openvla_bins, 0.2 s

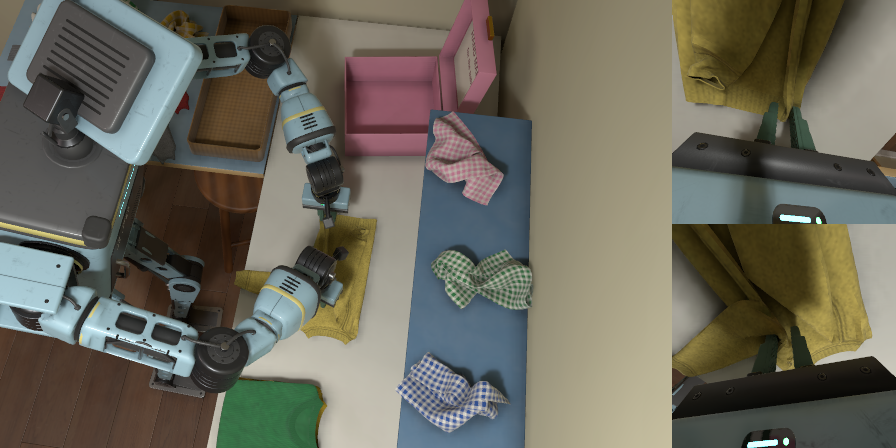R -42 180 1685, 1 43 90, 88 42 -21, 20. L -21 -20 1789, 2 44 90, -99 -12 9, 18. Base. Camera 2399, -1 -44 -90

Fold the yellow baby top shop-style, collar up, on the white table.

132 129 127 128 128 128 69 131 128 128 128 128 128 62 128 128 128
